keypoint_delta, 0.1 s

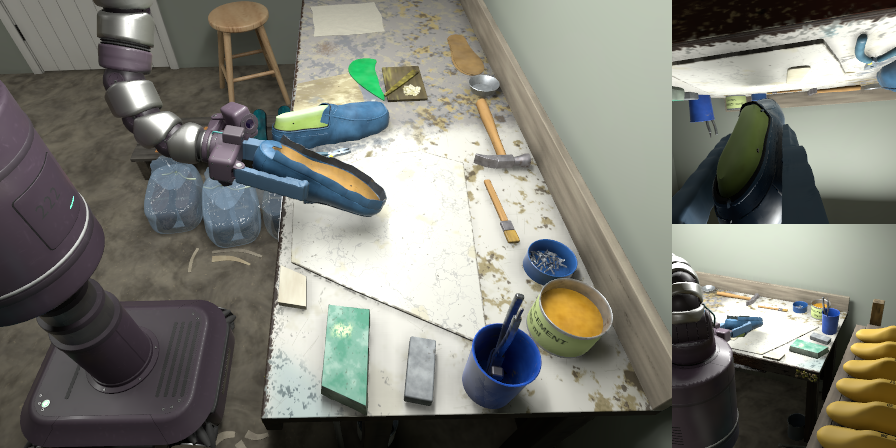R -68 563 645, 98 17 -9, 7 9 99, 75. Camera 681, -2 76 65, 100 3 0

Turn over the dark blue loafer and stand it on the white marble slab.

R503490496504484513494527484
